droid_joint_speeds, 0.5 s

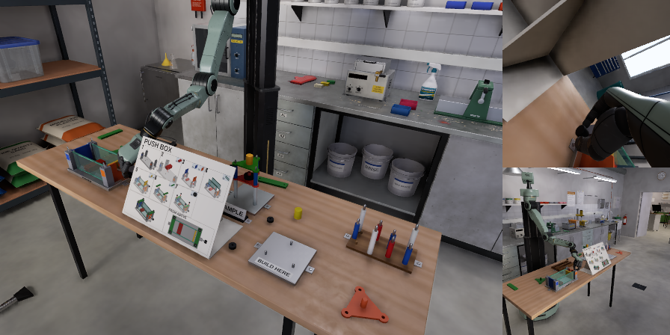R joints -44 29 59 -33 -54 15, 640 401 71, 26 -32 -91, 84 55 4, 10, tips 21 35 148, 21 76 150, 8 54 76, -13 52 68. Torso joints 822. Base. Camera 632 1605 734, -35 -80 -49, -92 39 2

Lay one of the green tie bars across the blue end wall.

[0.00, 0.00, 0.00, 0.00, 0.00, 0.00, 0.86, -0.003, -0.009, 0.000, 0.000, 0.007, 0.000, 0.000, -0.001, 0.010, 0.000, -0.004, 0.010, 0.000, 0.000, 0.000, 0.000]
